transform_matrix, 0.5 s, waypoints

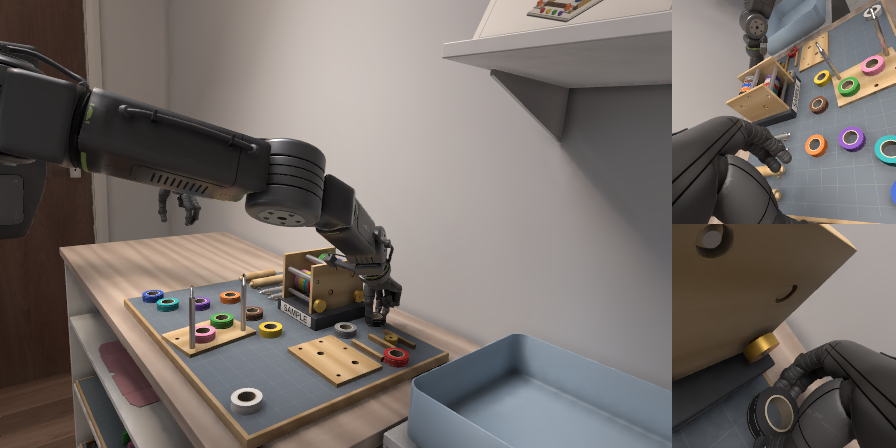R 691 -194 33, 0 0 -100, 96 29 0, 37, tips 13 14 104, 20 64 105, 5 64 105, -9 34 53, -18 33 48. L 441 215 191, 0 0 -100, -52 85 0, 53, tips 13 -6 105, 20 -71 105, 5 -72 105, -8 -34 55, -18 -33 50. Base. Camera 19 -768 401, 67 71 -20, 73 -68 6
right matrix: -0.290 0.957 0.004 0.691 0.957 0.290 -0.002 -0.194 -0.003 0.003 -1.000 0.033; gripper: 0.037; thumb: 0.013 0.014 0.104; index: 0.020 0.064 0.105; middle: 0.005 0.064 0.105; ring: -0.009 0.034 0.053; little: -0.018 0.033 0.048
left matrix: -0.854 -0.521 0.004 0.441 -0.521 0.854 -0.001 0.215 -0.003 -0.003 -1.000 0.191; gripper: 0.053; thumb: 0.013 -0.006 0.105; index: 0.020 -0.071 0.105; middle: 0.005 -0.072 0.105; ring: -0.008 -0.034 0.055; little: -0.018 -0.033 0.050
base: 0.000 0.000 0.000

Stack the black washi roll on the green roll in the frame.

right matrix: -0.353 0.936 0.006 0.623 0.936 0.353 -0.005 -0.192 -0.007 0.004 -1.000 0.099; gripper: 0.023; thumb: 0.013 0.025 0.102; index: 0.020 0.057 0.104; middle: 0.005 0.057 0.103; ring: -0.008 0.034 0.049; little: -0.017 0.033 0.044
left index: 0.020 -0.072 0.105; little: -0.018 -0.033 0.049
